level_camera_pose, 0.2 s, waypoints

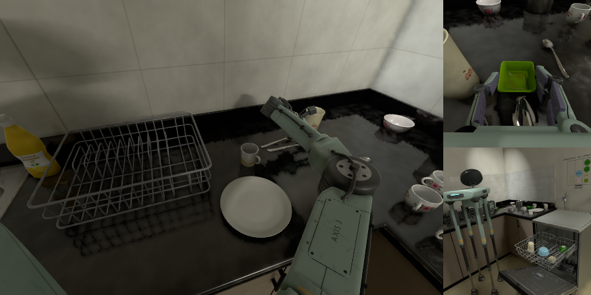R 389 451 609, 84 54 -2, -2 0 -100, 67. Base. Head 32 39. Camera 1341, 0 63 78, 100 0 0
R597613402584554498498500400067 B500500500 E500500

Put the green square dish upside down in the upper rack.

R597612402584554498498500400064
